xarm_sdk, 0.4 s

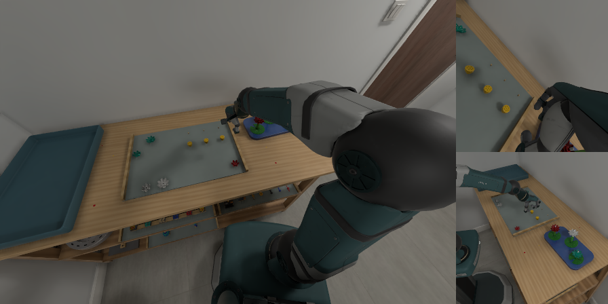R 517 214 139, 2 -2 -100, 90 44 1, 28, tips 16 17 107, 16 77 107, 6 43 74. Camera 14 181 615, 60 6 -80, 10 -99 0
arm.set_servo_cartesian([516.7, 214.4, 139.5, 179.6, 1.7, 115.8])
arm.set_gripper_position(251)
arm.move_thumb(16.0, 16.8, 106.6)
arm.move_index(16.1, 77.1, 107.2)
arm.move_middle(6.2, 43.3, 74.2)

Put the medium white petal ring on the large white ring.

arm.set_servo_cartesian([433.8, 307.1, 111.4, 180.0, -1.2, 125.7])
arm.set_gripper_position(250)
arm.move_thumb(15.9, 16.5, 106.3)
arm.move_index(15.9, 76.9, 107.2)
arm.move_middle(6.2, 43.3, 74.3)
